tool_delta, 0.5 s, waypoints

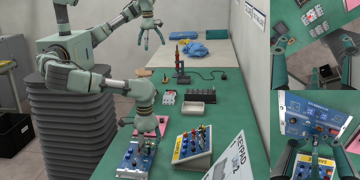R 0 586 873, 0 100 0, 46 -1 89, 15, tips 0 -14 146, 13 8 146, -14 9 146. L 56 327 1494, 0 100 0, -26 0 -97, 142, tips 0 82 147, 71 -41 147, -71 -41 147. Base. Camera 637, -3 37 93, 100 8 0

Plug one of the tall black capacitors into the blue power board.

R502502501500500500485t500501500i498499499m503499499 L500500500 B500500500
